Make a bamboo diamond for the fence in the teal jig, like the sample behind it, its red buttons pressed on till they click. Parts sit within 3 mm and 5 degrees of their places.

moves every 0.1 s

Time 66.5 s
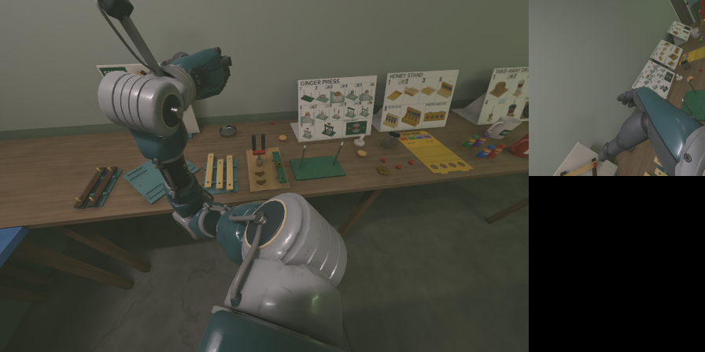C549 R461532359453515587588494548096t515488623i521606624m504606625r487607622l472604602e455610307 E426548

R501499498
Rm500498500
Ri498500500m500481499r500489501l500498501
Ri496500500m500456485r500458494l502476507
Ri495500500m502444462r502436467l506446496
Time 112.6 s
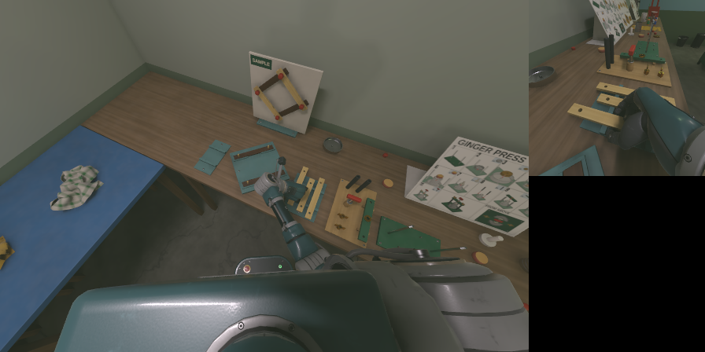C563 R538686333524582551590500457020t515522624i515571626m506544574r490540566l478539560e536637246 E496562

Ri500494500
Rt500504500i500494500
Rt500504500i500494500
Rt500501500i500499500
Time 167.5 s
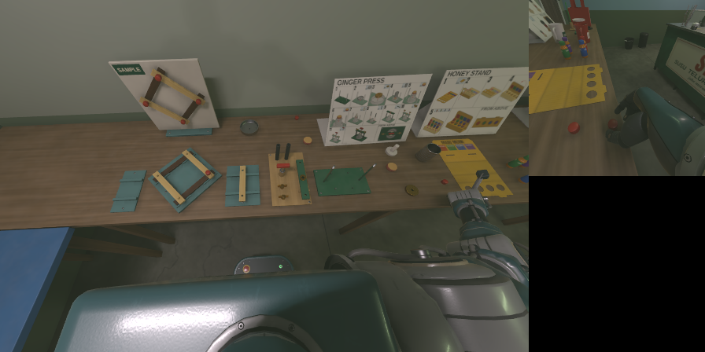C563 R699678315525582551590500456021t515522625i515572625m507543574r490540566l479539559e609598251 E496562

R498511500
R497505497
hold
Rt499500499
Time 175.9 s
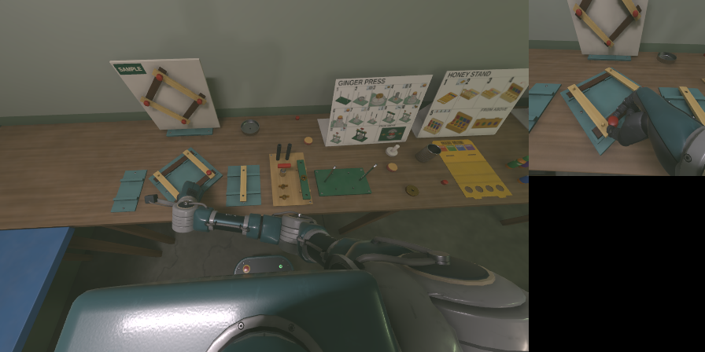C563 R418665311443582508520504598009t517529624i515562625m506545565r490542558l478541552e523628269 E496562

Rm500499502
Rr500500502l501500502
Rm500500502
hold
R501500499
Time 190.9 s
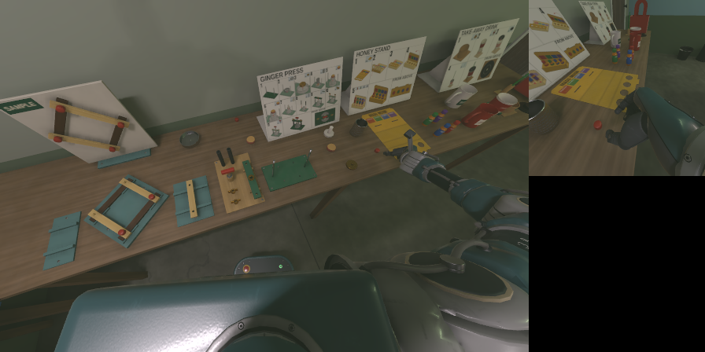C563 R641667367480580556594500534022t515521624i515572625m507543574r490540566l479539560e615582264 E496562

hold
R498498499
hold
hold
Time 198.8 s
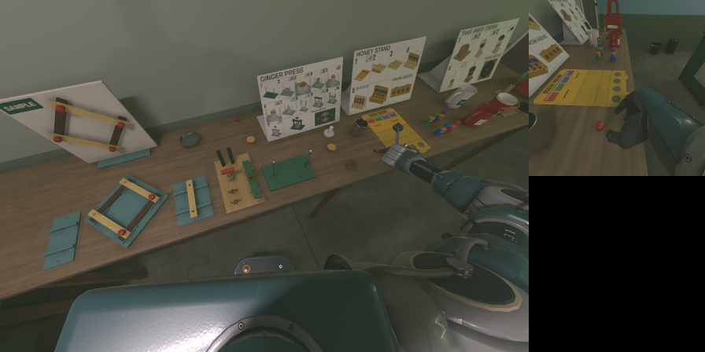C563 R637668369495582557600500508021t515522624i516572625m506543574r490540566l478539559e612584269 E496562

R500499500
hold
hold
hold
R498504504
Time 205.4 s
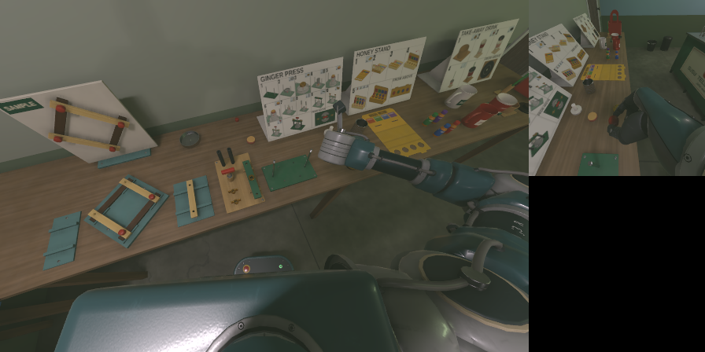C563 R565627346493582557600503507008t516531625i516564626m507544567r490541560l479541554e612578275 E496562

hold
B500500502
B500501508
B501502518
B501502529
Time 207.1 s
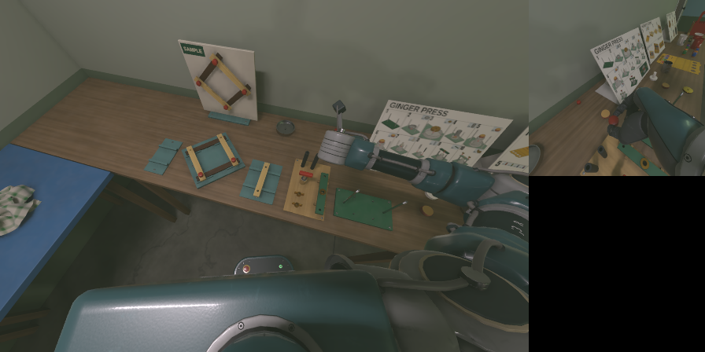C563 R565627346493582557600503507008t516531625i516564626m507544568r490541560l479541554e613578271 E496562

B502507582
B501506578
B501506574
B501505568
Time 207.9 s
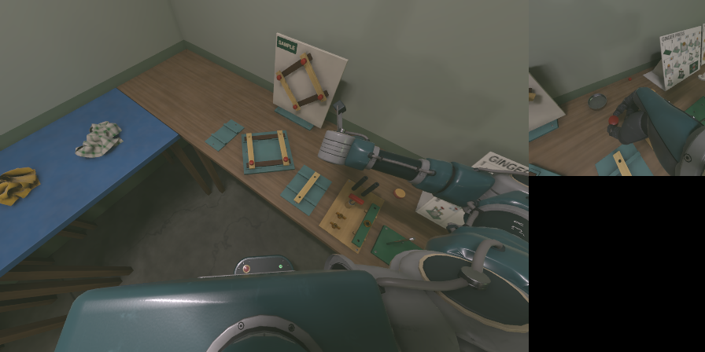C563 R565627346493582557600503507008t516531625i516564626m507544568r490541560l479541554e613578273 E496562

B500502527
B500501517
B500501508
hold
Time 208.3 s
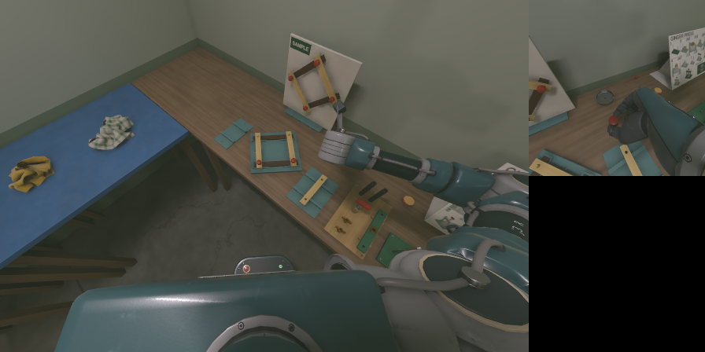C563 R565627346493582557600503507008t516531625i516564626m507544568r490541560l479541554e612578275 E496562

hold
hold
R493504506
R487510514
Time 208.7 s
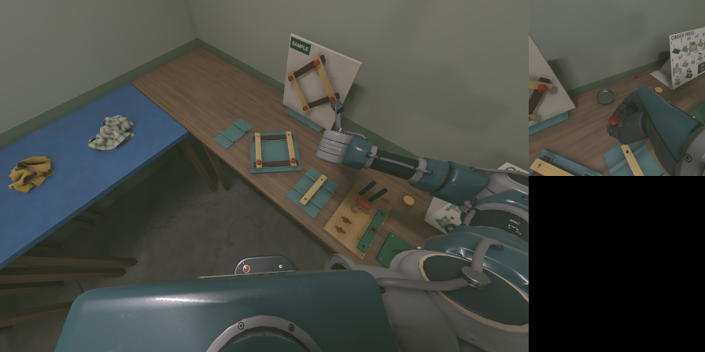C563 R564628347493582557600503507008t516531625i516564626m507544568r490541560l479541554e611579276 E496562

R481516522
R477519527
R473522532500499500500
R470524535e468518527
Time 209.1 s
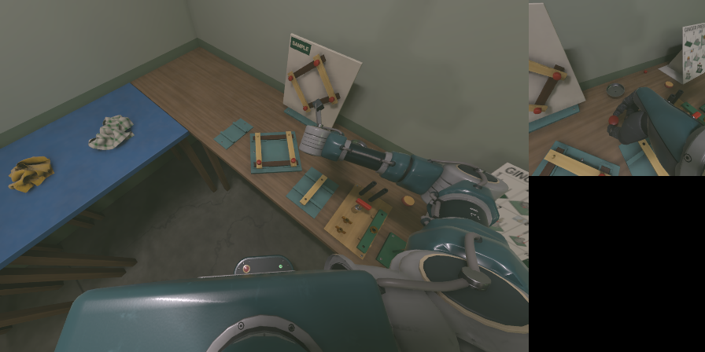C563 R554637360493582556600504508008t516531625i516564626m507544568r490541560l479541554e601587284 E496562

R469526537e465516528
R469526537t501506498i500493498e462515526
R470526537501499500500t501507498m500500499e460516523
R470526536t501508498i501492498r500501499l500500499e459513522
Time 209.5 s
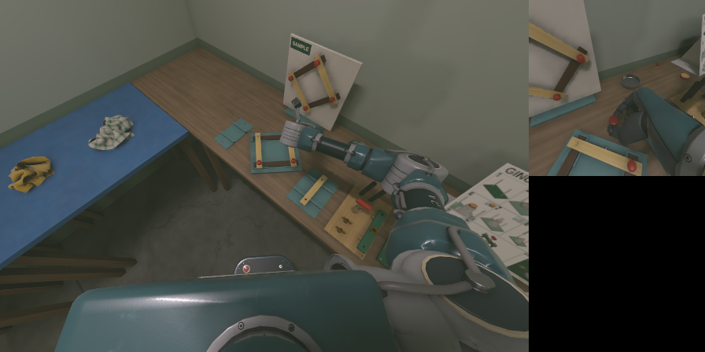C563 R541649375492582557600504509007t516531624i515563626m507544567r490541560l479541554e585594295 E496562

R471526534m500500498r499501498
R474525532l500500498
R479524525500499500500m500501498
R485522518
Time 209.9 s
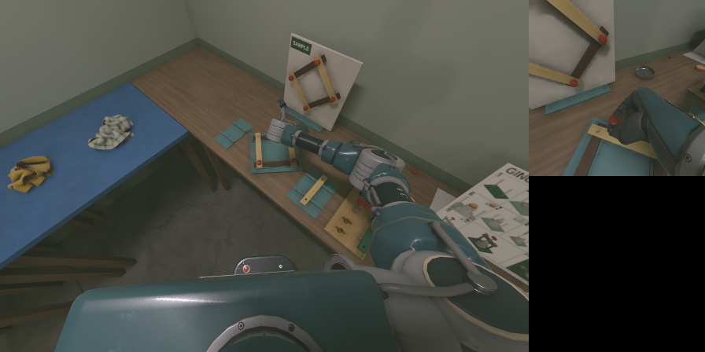C563 R532659387492582556599504509008t516532624i515563626m507544565r490542558l478541553e569598302 E496562

R491518510
R496514504
R499507500t500507499i501493498
Rt500505499i501495499m500499501l500500501
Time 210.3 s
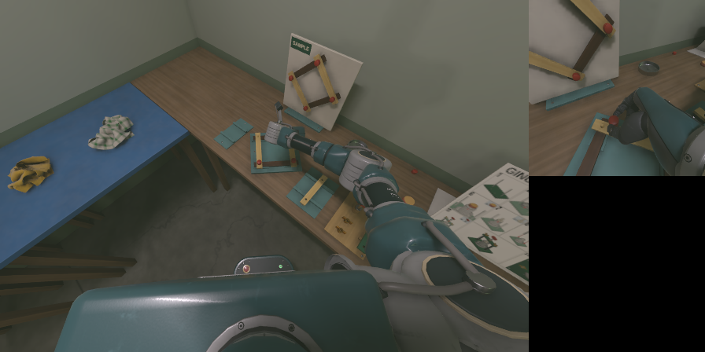C563 R530664390492582557599504509008t516531625i515563626m507545565r490542558l478541552e563600303 E496562

Rm500499502r500500501
Rr500500502l501500502
Rm500500502l501499500
hold
hold
Rl501499500
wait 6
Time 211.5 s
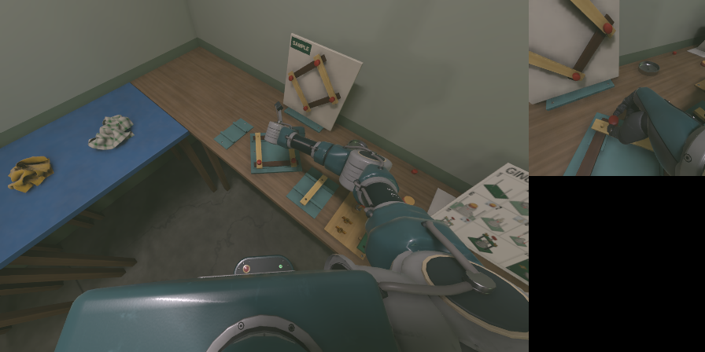C563 R530664390491582557599504510008t516531625i516564626m507544567r490542560l479539554e563600303 E496562

R496503508
R494506516501500499500
R493508517
R496507512
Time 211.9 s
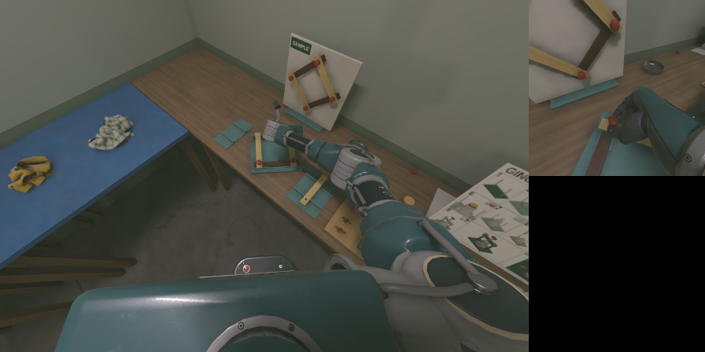C563 R528667395492582557599503510008t516531625i516564626m507544567r490542560l479539554e556600304 E496562

R498505505
R499504500
R500505498e495498502
R500505499
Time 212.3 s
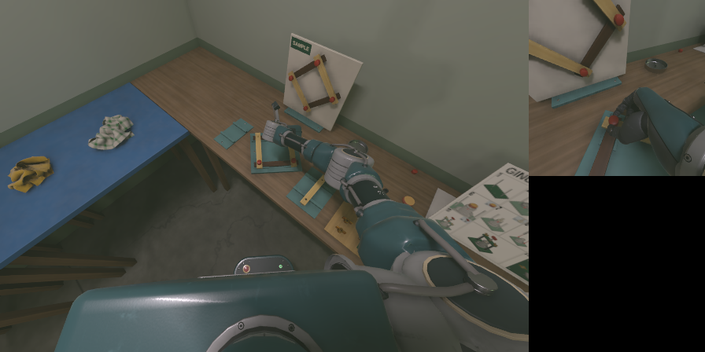C563 R528670396492582557600503509008t516531625i516564626m507544567r490542560l479539554e553601305 E496562

R499503500
R499504498
R499502498
hold
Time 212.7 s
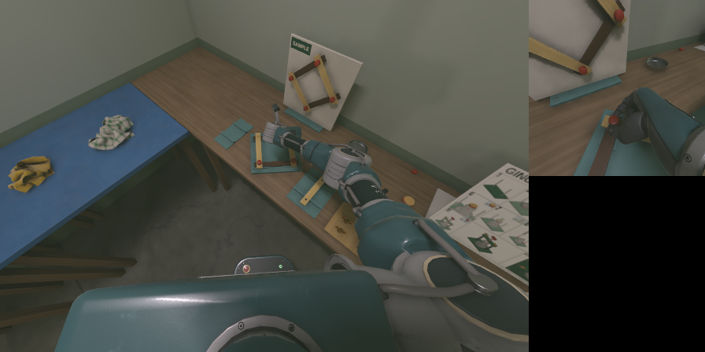C563 R528671396492582557600503509007t516532625i516564626m507544567r490542560l479539554e552601305 E496562

hold
hold
Rt500502499i500497499
Rt500499500i500499500
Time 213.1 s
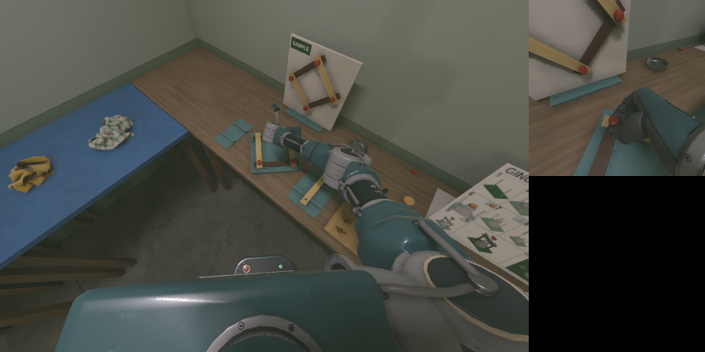C563 R528671396492582557600503509007t516532625i516564626m507544567r490542560l479539554e552601305 E496562

Ri500501500
Rt500499500i500502500
Rt500498500i500503500
Rt500497500i500503500
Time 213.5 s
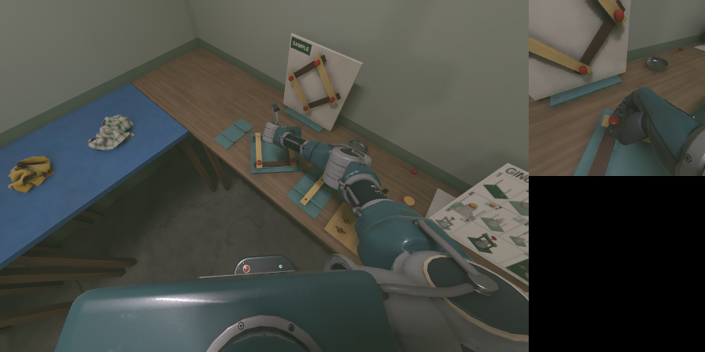C563 R528671396492582557600503509010t516530625i516566626m507544567r490542560l479539554e552601305 E496562

Rt500491500i500507500m500500502r500500502l500500502
Rm500499504
Rt499495500m500499505
Ri499501500m499500504r500500502l500500502
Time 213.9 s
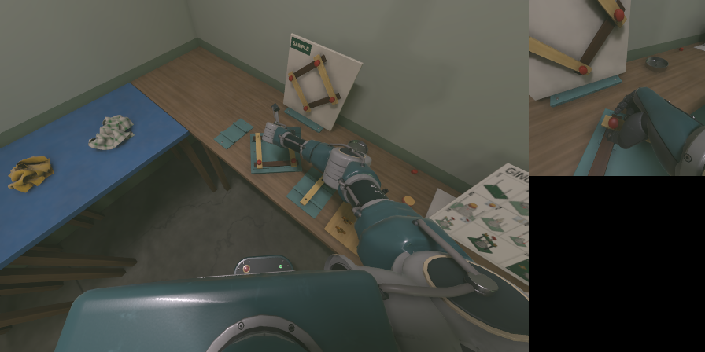C563 R528671396492582557600503510021t516522625i516572626m507543571r490542562l479539556e552601305 E496562

Rm499500503r500500502
Rr500500502l500500502
Rr500500502
Rl501500502
R500496499r500499501
R499490499r500499501
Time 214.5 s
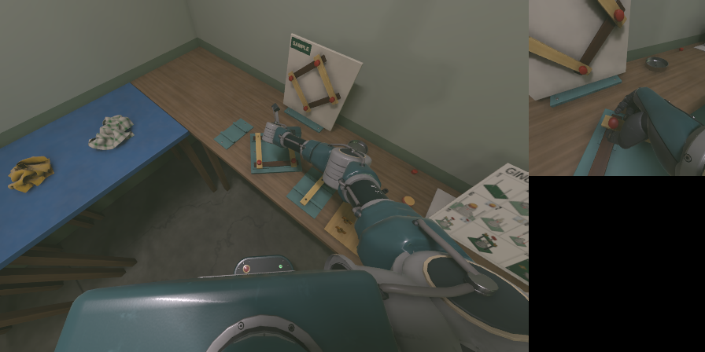C563 R528671396492582557600503510021t515522625i515573626m506543574r490542565l479539558e552601305 E496562

R498485499l500500501
R496483498r500499501
R492487498
R486493498
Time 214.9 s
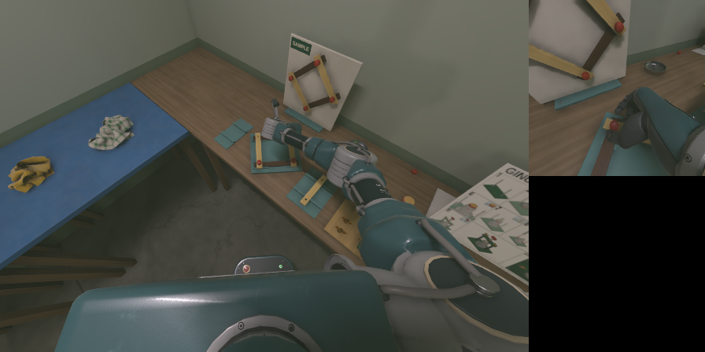C563 R527665396492582557600503509021t515522625i515573626m506543574r490540566l479539560e554599306 E496562

R483500497
R487504497
R492506498
R497506499
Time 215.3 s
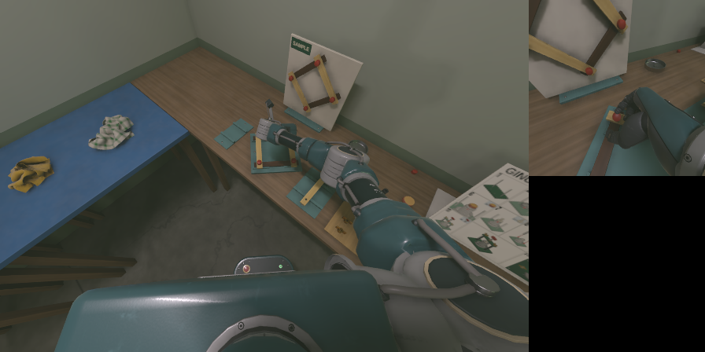C563 R522666396492582557600503510021t515522625i515573626m506543574r490540566l479539560e550600306 E496562

R499505499
R500506498
R499506498
R498508498
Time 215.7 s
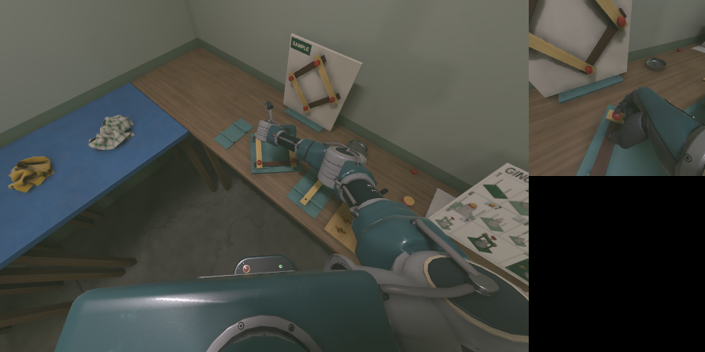C563 R522668396493581558600502509021t515522625i515572626m506543574r490540566l479539560e549601306 E496562

R498511499
R499513498i499499500
R499514498
Ri498500500
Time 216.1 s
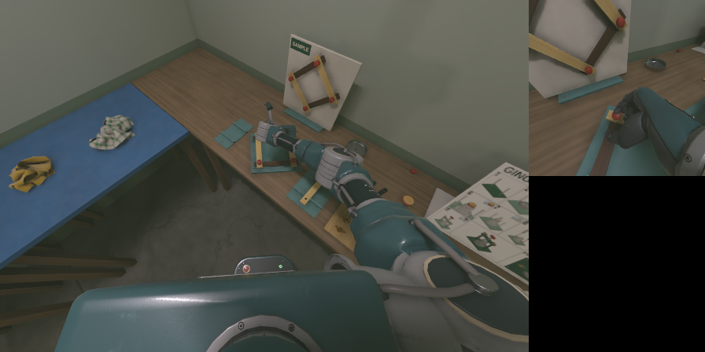C562 R522668398494581559600501509020t515522625i517571625m506543574r490540566l479539560e547601307 E496562

hold
Ri497501500
hold
R497511498i496502500
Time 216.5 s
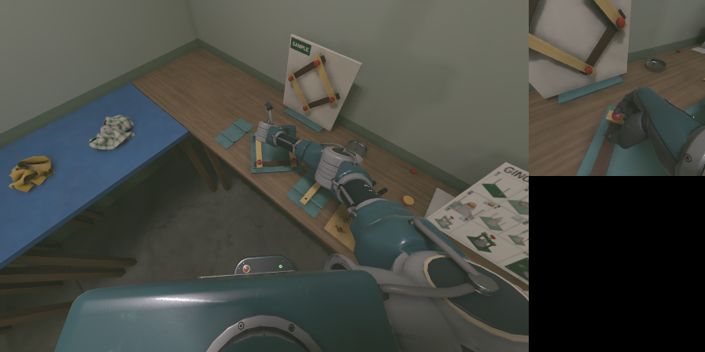C562 R522669398494581559600501509020t515522625i517571625m506543574r490540566l479539560e547601307 E496562

R497509498
R497508498i496502501
R498506498i496501501
R499506497
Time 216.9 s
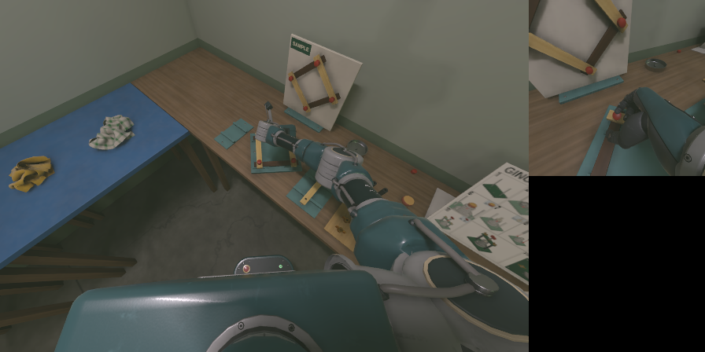C563 R522668397494581558600501509021t515522625i515572625m506543574r490540566l479539560e547601307 E496562

R500507498
R501508498
R502509498
R503510498
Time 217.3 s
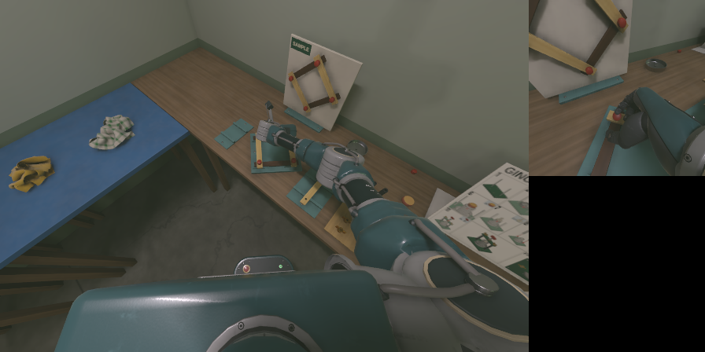C563 R522668397493581558600501510020t515522625i514571625m506543574r490540566l479539560e548601307 E496562

R503510498
R502510498
Ri498505501
hold
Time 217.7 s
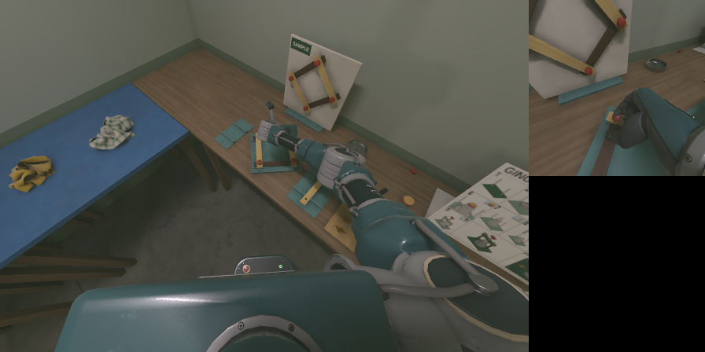C562 R523668398493581558600501510019t515522625i515568625m506543574r490540566l479539560e548601307 E496562

Ri498507501
hold
Ri497508501
Ri497509501
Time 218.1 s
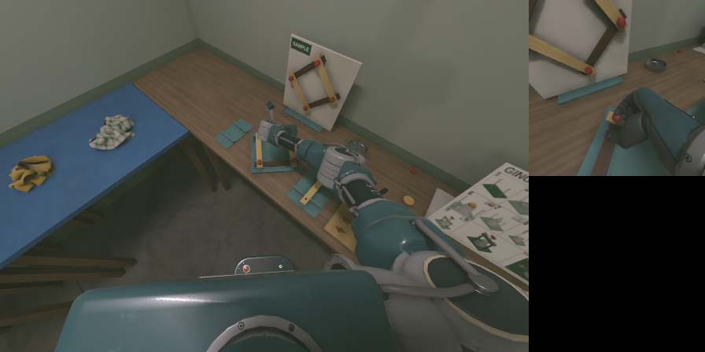C562 R523668398493581558600502510019t515522625i515569625m506543574r490540566l479539560e549601307 E496562

R500509498
R498508497i497510501
R497506497
R496504497i497509501
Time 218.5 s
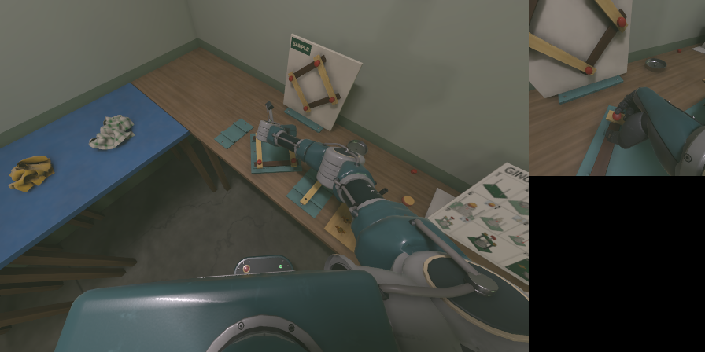C563 R522668397493581558600502510021t515522625i515573625m506543574r490540566l479539560e548601306 E496562

R497502498i497508501
R498499498
R499495498i499502501e505496503
R500489497i500498500
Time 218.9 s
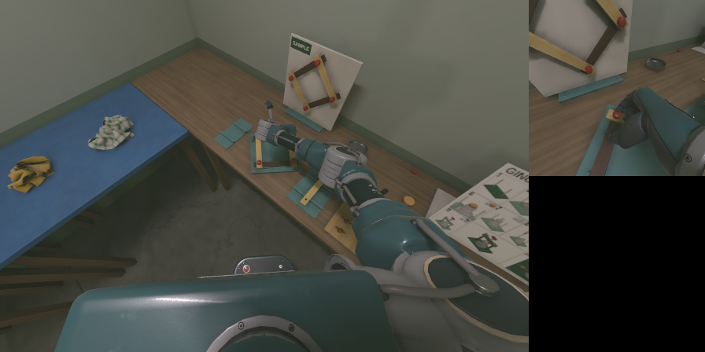C563 R522667396492582557600503510025t515522625i513580626m506543574r490540566l479539560e549600305 E496562

R504486493500500500500i501494500
R508488487500500499500i502493499
R512490483500500498500i502494499
R513492482i501496499
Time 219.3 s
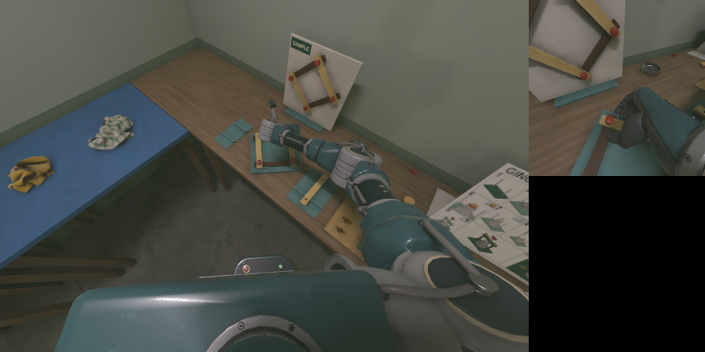C563 R526662391494582557600501510022t515522625i515574625m506543574r490540566l479539560e557599305 E496562

R512494484500500499500
R508496488
R504497493
R501499496
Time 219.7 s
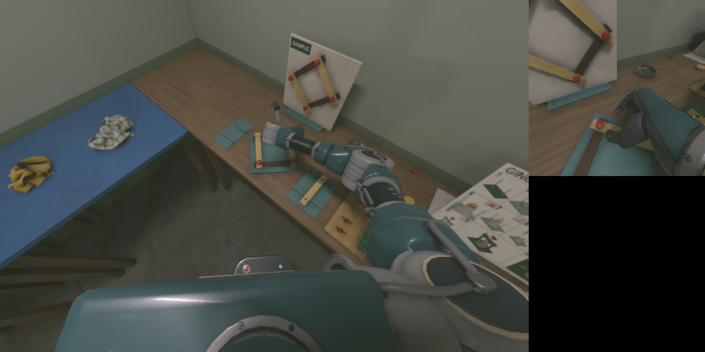C563 R529661387494582557600501510021t515522625i515573625m506543574r490540566l479539560e564600303 E496562

hold
hold
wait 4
R498504506504501498500
R498509514508501497500
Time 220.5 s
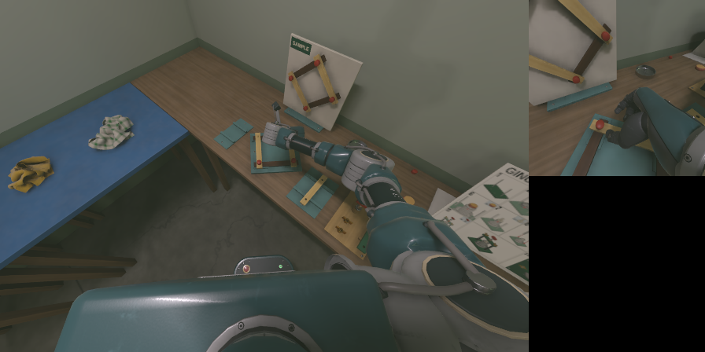C563 R529661387494582557600500509021t515522625i515573625m506543574r490540566l479539560e563600303 E496562

R497513518510501497500
R498513517510502497500
R498515512508501498500
R498515507505500498500
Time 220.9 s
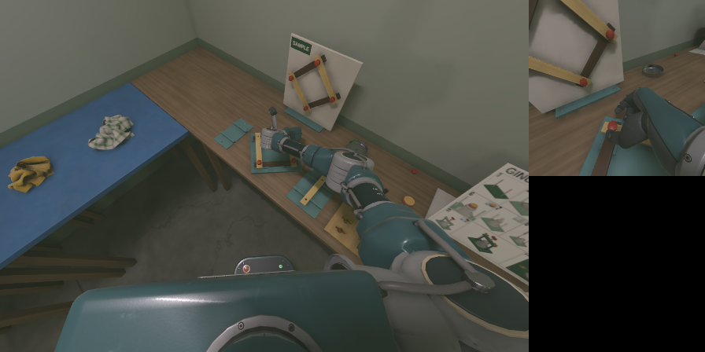C563 R529667395499573569600495507021t515522625i515573625m506543574r490540566l479539560e553603303 E496562

R499514503
R499511500
R500506499
hold
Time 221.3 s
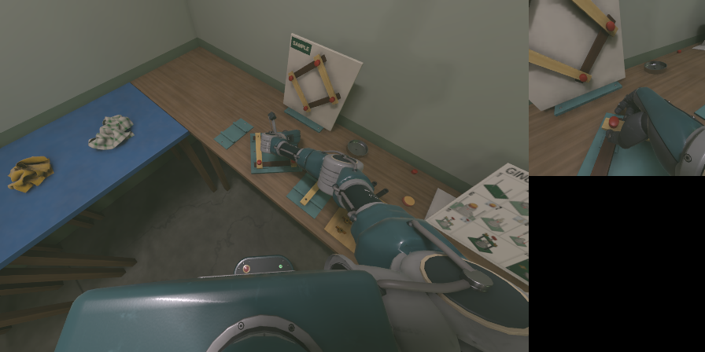C563 R529672396500572570600494507021t515522625i515573625m506543574r490540566l479539560e549605302 E496562

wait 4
R500499499
hold
hold
hold
Rt500505500i500496500
hold
Rt500505500i500496500
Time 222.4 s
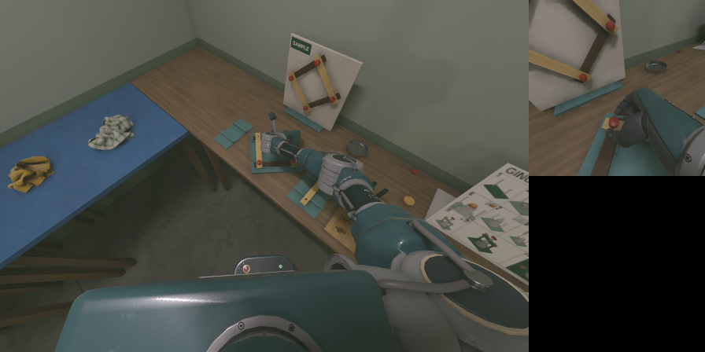C563 R529672397500572570600494507017t515525625i515570625m506543574r490540566l479539560e549605303 E496562

Rt500505500i500496500
Rt500505500i500496500
Rt500505500i500496500
Rt500505500i500495500
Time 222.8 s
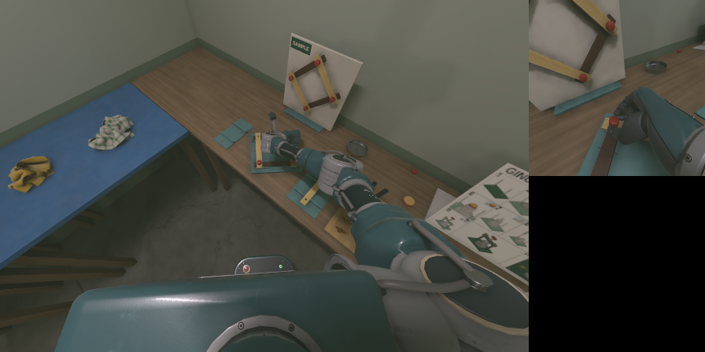C563 R529672397500572570600494507009t515531625i516566625m506543574r490540566l479539560e549605303 E496562

Rt500505500i500495500
Rt500502499i500499499
Rt500506498i500495498m500501499r500500498l500500499
Rt500508497i500493498m500500497r500500497l501500497
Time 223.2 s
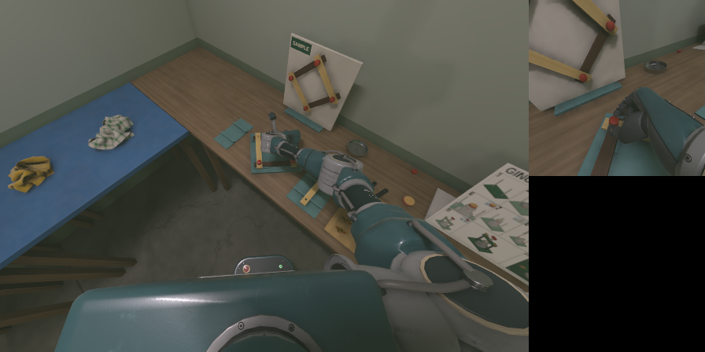C563 R529672397500572570600494507007t515532625i515565625m506543574r490540566l478539560e549605303 E496562

hold
Rt500507498i501493499m500500497r500500497l501501497
Ri501493498m500500497r500500497l501500497
Rm500500497
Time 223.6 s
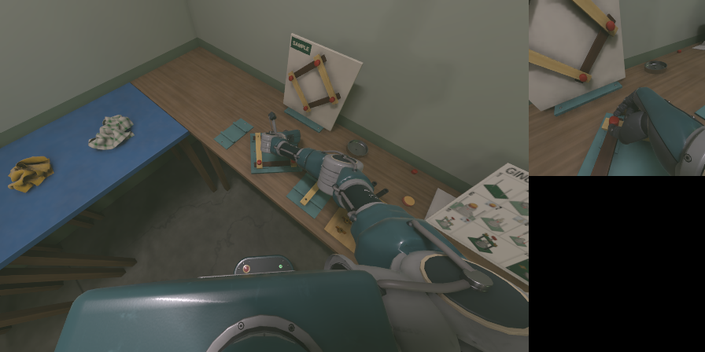C563 R529672397500572570600494507006t515533624i515565625m506544570r490540562l479540556e549605303 E496562

Rm500500497r500500497l500500498
hold
Rm500500497r500501498l500501498
hold
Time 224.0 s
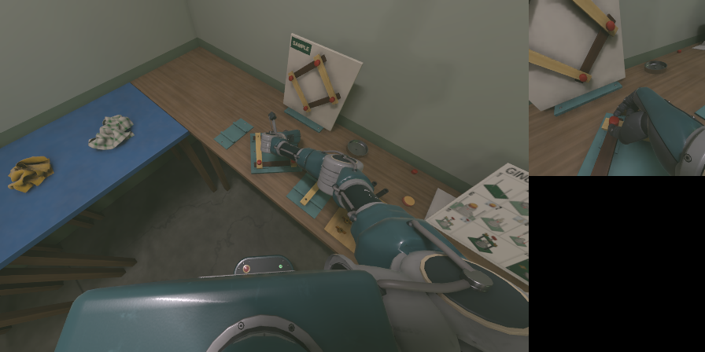C563 R529672397500572570600494507007t515533624i515565625m506544566r490540559l479540553e549605303 E496562

hold
R499499499498500501500m500501499r500501499l500501499
R499498500493501502500
R500497501488501502500
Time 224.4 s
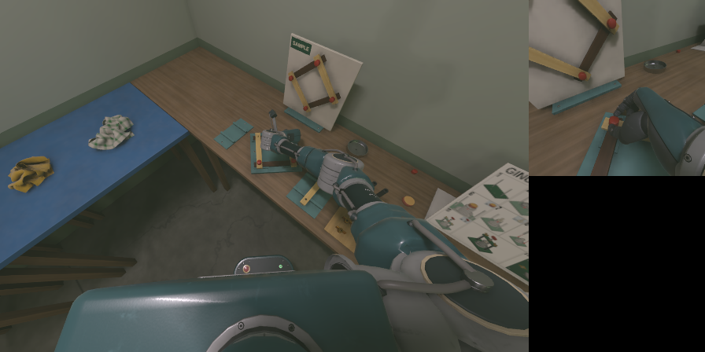C563 R529672397499576565600496506007t515533624i515565625m506544565r490541558l478541552e549604303 E496562

R500497501487500502500r499501499
R500498501487500502500
R500499501488500502500
R500499501491500501500
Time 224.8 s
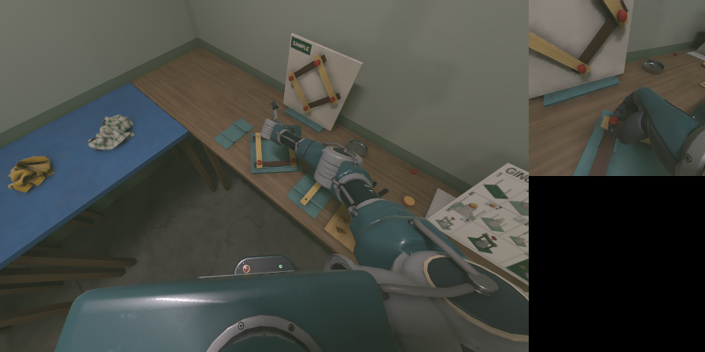C563 R529672397497586551600500507007t515533624i515564625m506544565r490542557l478541552e547601306 E496562

R499501500
hold
R500501498
hold
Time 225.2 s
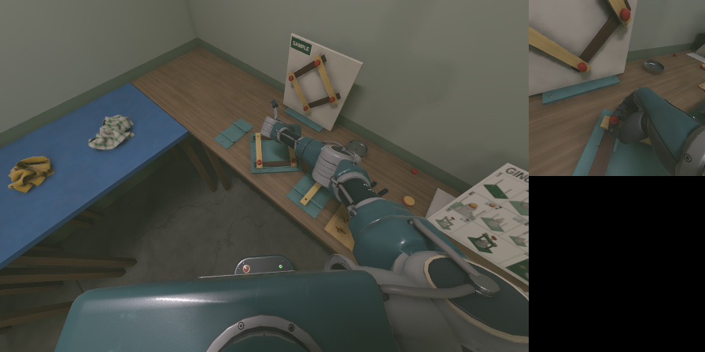C563 R529672397497587549600500507007t515533624i515564625m506544565r489542557l478541552e545600306 E496562

hold
Rt501505499i501496499
Rt500502500i500498500
Rt500499500i500501500
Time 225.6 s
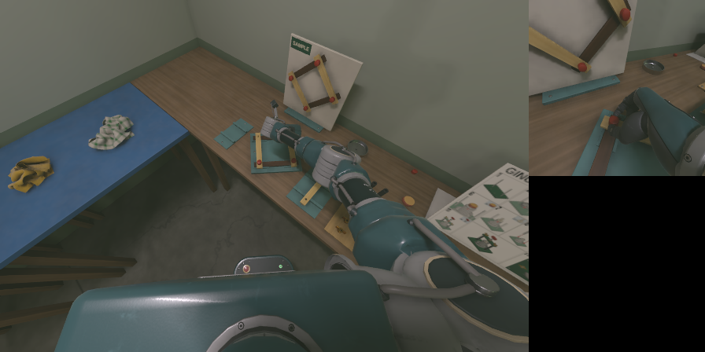C563 R529672397497587549600500507008t515531625i515565625m506545565r489542557l478541552e545600306 E496562

Rt500499500i500501500
R500500499500500500500t500499500i500502500
Rt500498500i500503500
Rt500493499i500506500m500500501r500500501l500500501
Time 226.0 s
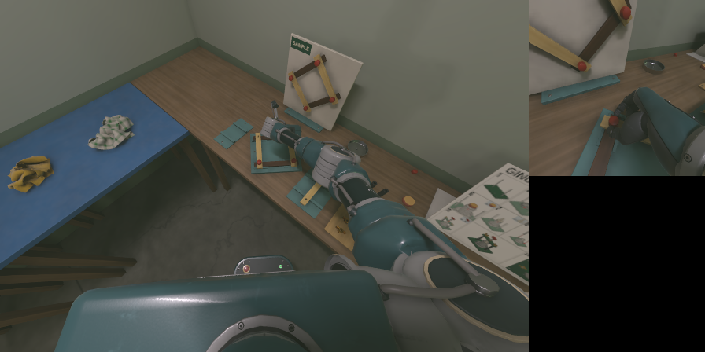C563 R529673397497587549600500507012t515529625i515567625m506545565r489542557l478541552e545600306 E496562

R499498498t500490499i500506500m500501503r500500502
Rt500493499i500503500m500499507r501497504l501498506
Rt500497500m500499507r500499506l501498505
Rm500499506l500500503
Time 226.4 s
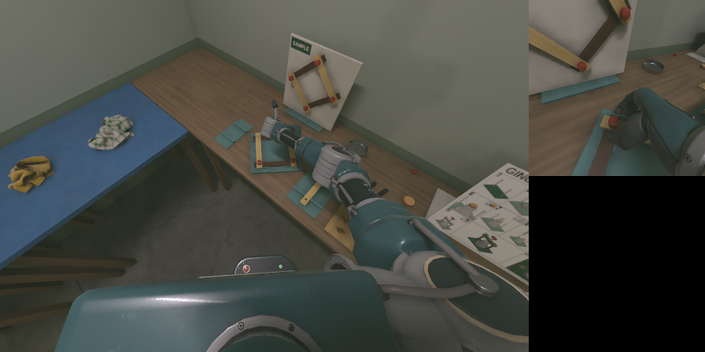C563 R529672397497587549600500507022t515521624i515572625m506544572r490540563l479539557e545600306 E496562

Rm500500502r500501503l500500502
R499498499m500500502r500500502l500500502
R499493499i499500500
R499487499r500500501
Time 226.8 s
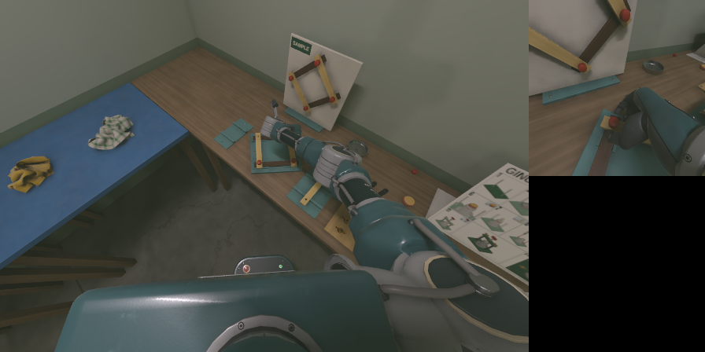C563 R529671397497587549600500507021t515522624i515572625m506543574r490540565l478539559e546600306 E496562

R497485498r500500501
R493486498
R487491498
R484496498
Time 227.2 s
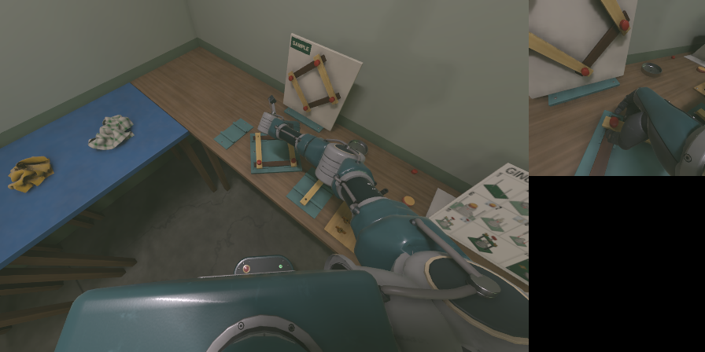C563 R525667397496587549600500507021t515522624i515572625m506543574r490540566l478539559e547599307 E496562

R485502498
R490504498
R495506498
R498506498
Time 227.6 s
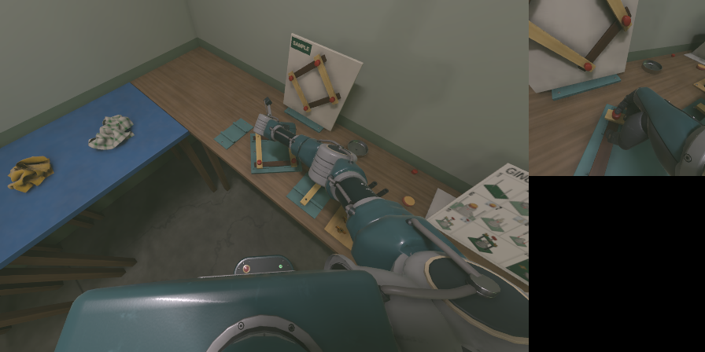C563 R522669396497587549600500507021t515522624i515572625m506543574r490540566l478539559e543600307 E496562

R499506499
R499506499
R499508499
R500510499i500501501
